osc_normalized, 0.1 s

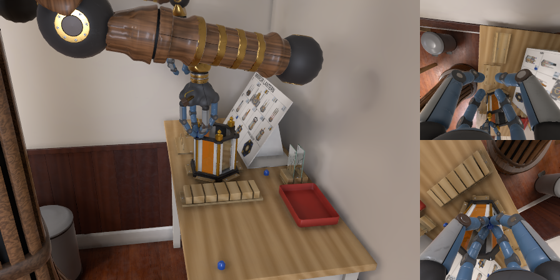R 534 12 179, 0 0 -100, 25 97 0, 15, tips 0 -17 178, 17 -3 178, 2 18 179, -18 2 179. L 677 347 301, 0 -1 -100, 92 40 0, 39, tips 0 29 179, 29 0 179, 0 -29 179, -29 0 178. Camera -122 -893 694, 55 71 -44, 80 -60 3

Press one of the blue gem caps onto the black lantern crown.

[-0.001, 0.000, 0.005, 0.000, 0.000, 0.000, 0.86, 0.000, -0.015, 0.004, 0.007, -0.001, 0.002, 0.000, 0.006, 0.000, -0.007, 0.001, 0.000, 0.000, 0.000, 0.000, 0.000, 0.000, 0.000, 0.60, 0.000, 0.000, 0.000, 0.000, 0.000, 0.000, 0.000, 0.000, 0.000, 0.000, 0.000, 0.000]
